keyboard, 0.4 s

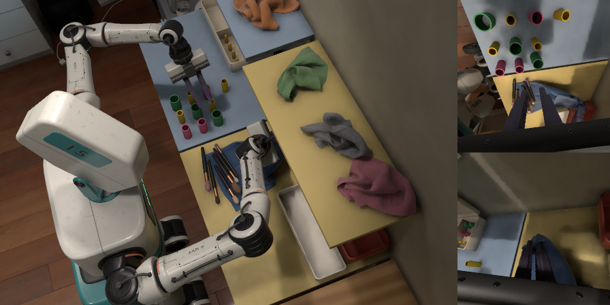R 40 1393 797, 33 72 61, 36 50 -79, 8. L -195 1344 904, 27 89 -36, 90 -11 41, 26. Base. Camera 1515, -8 88 47, 100 9 0

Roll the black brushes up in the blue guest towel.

R> d25 f29 w11 q1 j1
